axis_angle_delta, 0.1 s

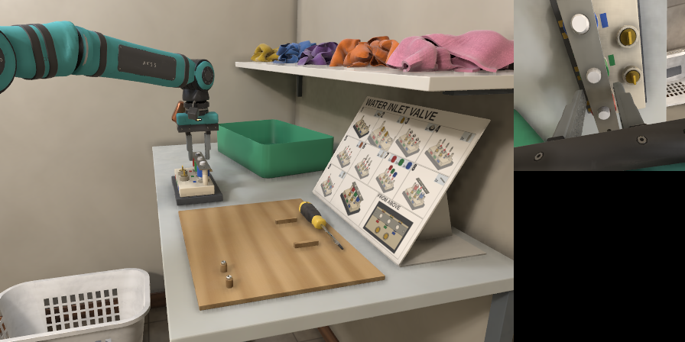R 804 328 99, 0 0 -100, -95 32 0, 36. Camera 323 -680 376, 54 80 -28, 83 -56 -1

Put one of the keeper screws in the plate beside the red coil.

position: 0.0 -0.1 0.2; rotation: -0.20 -0.97 -0.15 0.1; gripper: 4.4
